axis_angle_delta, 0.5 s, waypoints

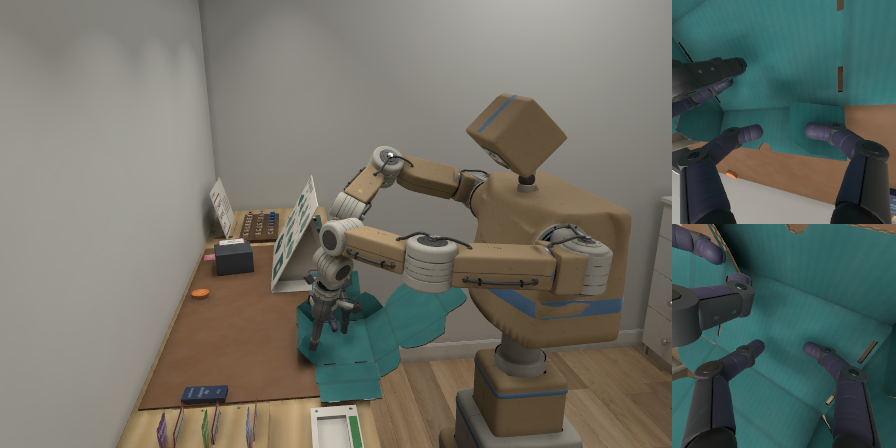R 467 -27 35, 1 40 -92, 30 -87 -38, 44, tips 0 -31 146, 0 30 146. L 528 38 54, 17 -37 -91, 24 91 -33, 43, tips 0 30 130, 0 -30 130. Base. Camera 560 1185 693, -7 -95 -30, -100 8 -3

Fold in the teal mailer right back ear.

right position: 0.0 0.0 -0.9; rotation: 0.76 0.65 0.02 0.5; gripper: 7.2; thumb: 0.0 0.0 0.0; index: 0.0 2.7 0.2
left position: -2.7 6.9 5.2; rotation: -0.50 0.71 0.49 12.1; gripper: 4.4; thumb: 0.0 0.1 0.1; index: 0.0 -0.1 0.0
base: 0.0 0.0 0.0
